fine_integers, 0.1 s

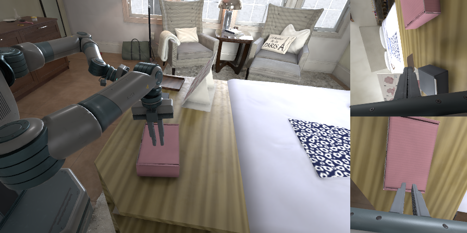R 706 -36 146, 11 0 -99, 99 -3 11, 17. L 625 329 155, 90 -8 -42, -42 4 -91, 0. Base. Camera 738 -561 641, 4 81 -59, 100 -2 4
70608,-3609,14627,21945,21364,1184,1656,62454,32942,15457,-14612,16030,-10244,25,0,0,0

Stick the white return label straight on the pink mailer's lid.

74612,761,15792,21506,20953,1877,0,63495,26928,15197,-14732,15943,-10166,0,-6,-2,3
